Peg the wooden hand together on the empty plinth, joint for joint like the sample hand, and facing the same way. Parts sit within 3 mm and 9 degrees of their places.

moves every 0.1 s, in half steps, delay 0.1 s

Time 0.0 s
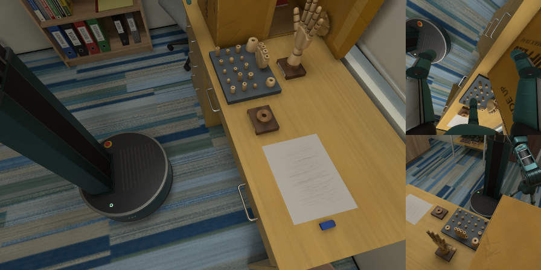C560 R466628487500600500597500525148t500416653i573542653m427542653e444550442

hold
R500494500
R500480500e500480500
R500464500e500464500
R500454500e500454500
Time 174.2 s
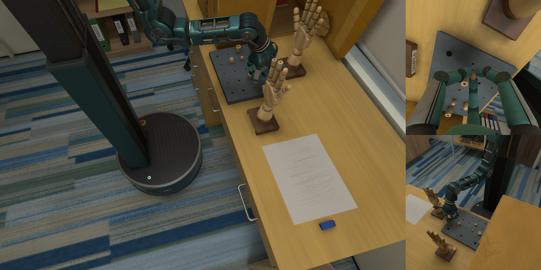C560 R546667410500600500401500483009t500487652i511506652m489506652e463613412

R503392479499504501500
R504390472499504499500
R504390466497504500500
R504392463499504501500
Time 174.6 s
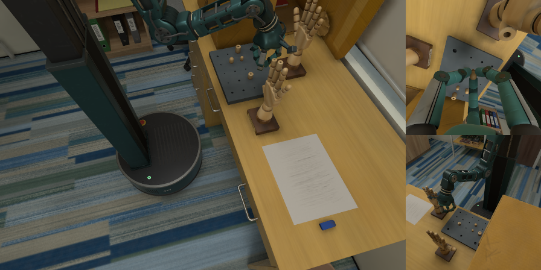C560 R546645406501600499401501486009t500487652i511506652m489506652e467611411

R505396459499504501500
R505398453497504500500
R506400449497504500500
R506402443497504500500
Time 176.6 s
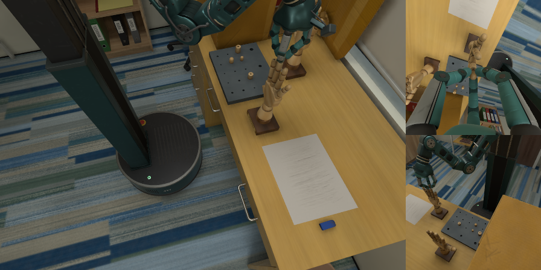C560 R550611376501600496400501492009t500487652i511506652m489506652e487599395

R500512500
R500508500
hold
R500502500
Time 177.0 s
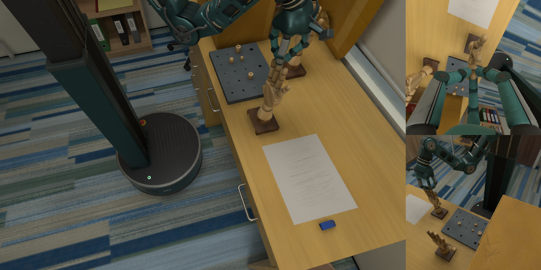C560 R550613376501600496400501492009t500487652i511506652m489506652e486600395

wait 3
R500500500t500505498i493496497m507496497
R500498500t500499500i499500500m501500500
Ri501500500m499500500
Rt500498500i501501500m499501500
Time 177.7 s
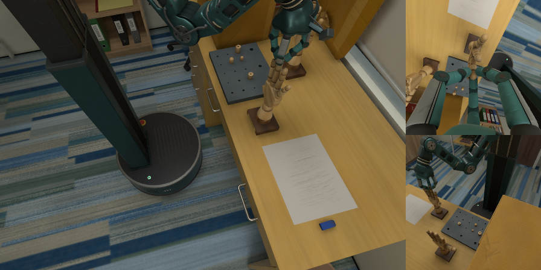C560 R550613376501600496400501492011t500486652i512507653m488507653e486600395

Ri502501499m498501499
Rt500498499i502501499m498501499
R500492500t500492500i508505500m492504500
R500482503t500490500i510506500m490506500
R498468514m492505500
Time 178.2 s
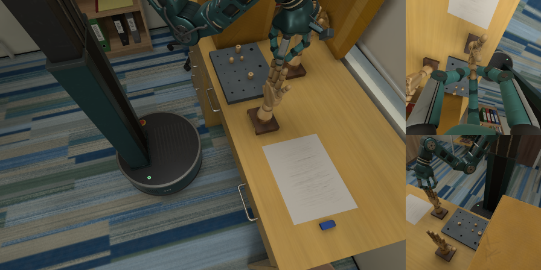C560 R550612376501600496400501492018t500482652i515509652m485509652e486599395

R494462530
R488484560500496500500t500498500
R483518590500490500500
R479544606501484501500
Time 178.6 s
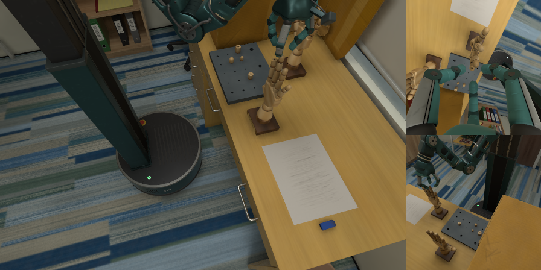C560 R549607382502600496400501491036t500474652i523513652m477513652e488598397

R480552607501482501500
R480558601501480501500
R481564597501480501500
R483568593501480501500
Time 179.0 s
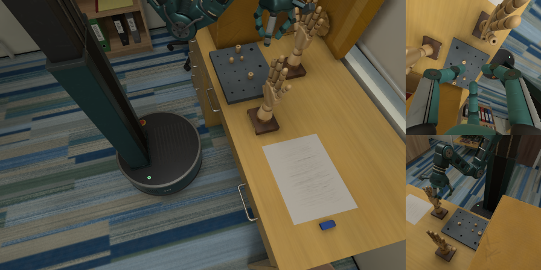C560 R544617404501600497402501479037t500473652i523513652m477513652e480606409

R483570593501478501500
R483574593503478500500
R483576590503480500500
R485580584503480500500
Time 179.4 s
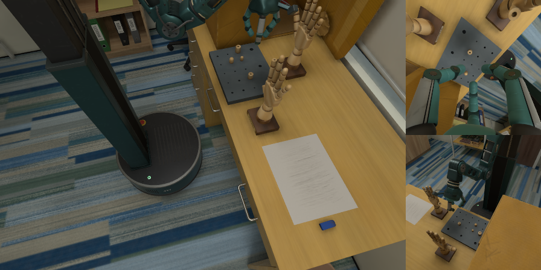C560 R541631423501600497406500465037t500473652i523513652m477513652e469611416

R486582580503480500500
R486588574504480501500
R486592569503480500500
R488598560503482500500
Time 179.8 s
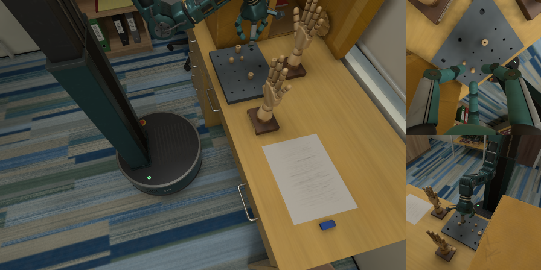C560 R538648440500600498412499452037t500473652i523513652m477513652e461613419

R491594546503488500500
R494578527503494500500
R499556513501498499500
R502530504
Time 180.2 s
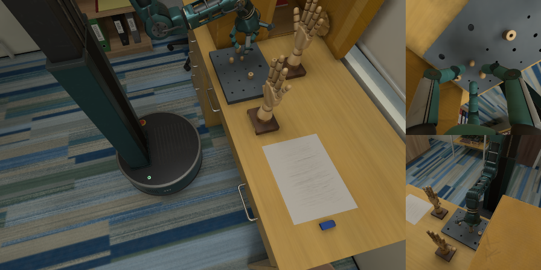C560 R536667450500600499417499444037t500473652i523513652m477513652e458614420

hold
hold
hold
R500514500t500502500i498499500m502499500
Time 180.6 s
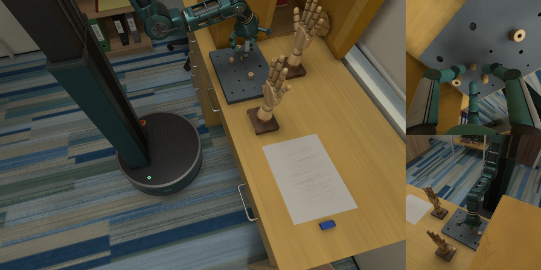C560 R536671450500600500418500443037t500473652i523513652m477513652e458614421

R500530500t500504500i496498500m504498500
R500536500t500504500
R501530499t500504500i496498500m504498500
R501524499t500504500i496498500m504498500
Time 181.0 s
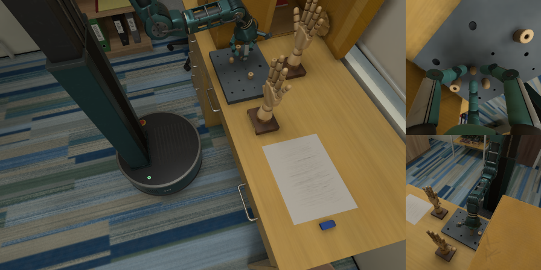C560 R536676450500600500418500443030t500477652i520512652m480511652e458614421

R500520500t500504500i496498500m504498500
Rt500504500i496498500m504498500
R500504500t500504500i496498500m504498500
Rt500504500i496498500m504498500
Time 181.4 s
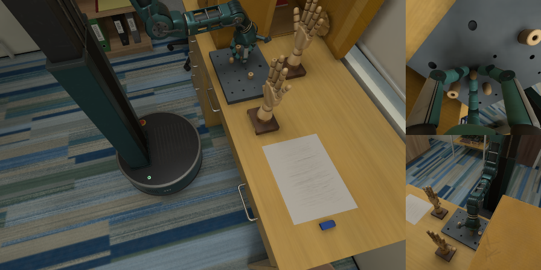C560 R536680450500600500418500443020t500482652i516509652m484509652e459614421

Rt500504500i496498500m504498500
Rt500504500i496498500m504498500
Rt500504500i496498500m504498500
Rt500501499i498499499m502499499
